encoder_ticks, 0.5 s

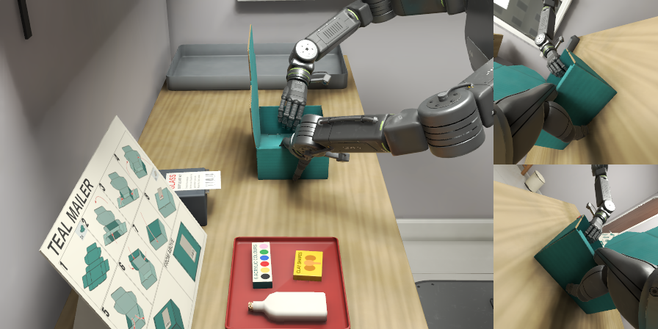R joints 73 47 -97 87 130 -35 -85, 541 -117 25, 25 23 -94, -2 97 24, 6, tips 13 31 104, 18 48 104, 3 50 104, -10 51 102, -23 56 92. L joints 73 48 -96 88 126 -34 -81, 538 123 22, 25 -20 -95, -2 98 -21, 27, tips 13 -19 104, 18 -59 105, 4 -59 105, -11 -60 102, -23 -62 91. Torso joints 680. Camera 570 1424 719, 5 -88 -46, -100 -5 -3
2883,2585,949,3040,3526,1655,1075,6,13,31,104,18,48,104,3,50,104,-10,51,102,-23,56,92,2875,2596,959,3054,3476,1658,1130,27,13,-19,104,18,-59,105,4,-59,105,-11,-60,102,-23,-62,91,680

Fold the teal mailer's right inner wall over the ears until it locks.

2871,2572,946,3018,3515,1658,1071,0,14,47,98,17,41,102,3,47,103,-11,49,101,-22,54,91,2858,2588,962,3039,3476,1666,1109,27,13,-19,104,18,-58,105,4,-59,106,-11,-60,103,-23,-61,92,679
